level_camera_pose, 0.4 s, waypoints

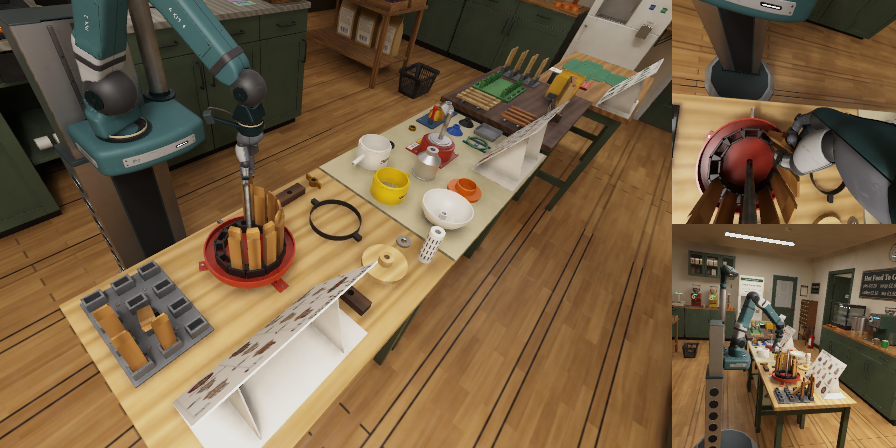R -154 577 681, 8 80 -60, -11 60 79, 0, tips 18 50 120, 23 63 91, 5 64 94. Base. Camera 1585, 10 71 70, 99 -13 0
R461644420508580440489560579000t500500500i500500500m500500500 B500500500

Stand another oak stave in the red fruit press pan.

R462648420506580440491560579000
